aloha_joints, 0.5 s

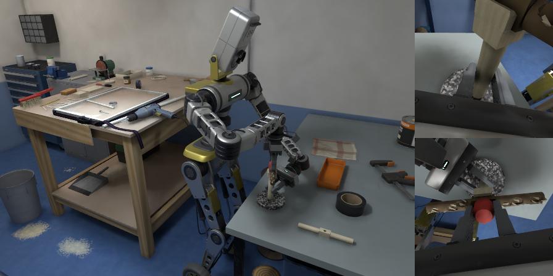R joints 79 34 -86 119 -99 93 52, 349 -88 191, -1 0 -100, 54 -84 0, 31. L joints 28 13 -51 73 -78 68 -89, 349 -90 69, -33 -88 -33, -94 35 0, 26. Torso joints 446. Base. Camera 794 -1154 845, -54 73 -42, 81 58 -3
[0.494, 0.234, -0.896, 1.282, -1.360, 1.186, -1.559, 0.23, 1.372, 0.592, -1.498, 2.075, -1.728, 1.619, 0.901, 0.28, 0.446, 0.000, 0.000, 0.000]

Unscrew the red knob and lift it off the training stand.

[0.494, 0.234, -0.897, 1.281, -1.359, 1.187, -1.560, 0.00, 1.411, 0.589, -1.537, 2.076, -1.712, 1.596, -0.178, 0.00, 0.446, 0.000, 0.000, 0.000]
